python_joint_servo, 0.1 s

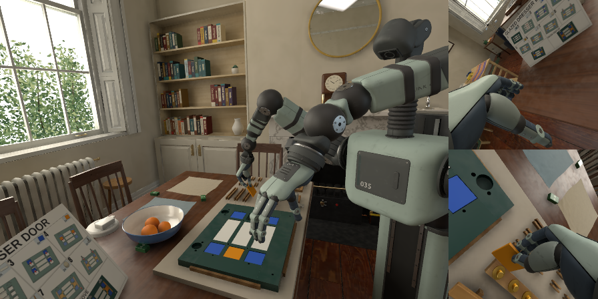R joints 132 12 -74 118 -43 -16 4, 256 -514 115, -34 32 -88, 54 -70 -46, 0, tips 13 35 104, 20 46 105, 5 46 105, -9 36 47. L joints 157 0 30 95 29 -25 3, 554 71 303, 0 0 -100, -100 0 0, 81, tips 13 10 103, 18 -89 104, 3 -89 105, -11 -90 102. Torso joints 643. Base. Camera 802 386 539, -42 -88 -23, -90 44 -6
right.servo_j([2.306, 0.208, -1.299, 2.064, -0.750, -0.274, 0.076])
right.gripper.move(0.000)
right.move_thumb(0.013, 0.035, 0.104)
right.move_index(0.020, 0.046, 0.105)
right.move_middle(0.005, 0.046, 0.105)
right.move_ring(-0.009, 0.036, 0.047)
left.servo_j([2.737, 0.002, 0.528, 1.662, 0.506, -0.441, 0.049])
left.gripper.move(0.081)
left.move_thumb(0.013, 0.010, 0.103)
left.move_index(0.018, -0.089, 0.104)
left.move_middle(0.003, -0.089, 0.105)
left.move_ring(-0.011, -0.090, 0.102)
torso.move(0.643)
base.move(0.000, 0.000, 0.000)

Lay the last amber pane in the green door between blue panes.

right.servo_j([2.270, 0.075, -1.195, 2.067, -0.753, -0.393, 0.233])
right.move_thumb(0.020, 0.075, 0.073)
right.move_index(0.015, 0.023, 0.092)
right.move_middle(0.003, 0.024, 0.090)
left.servo_j([2.739, 0.002, 0.529, 1.661, 0.507, -0.444, 0.049])
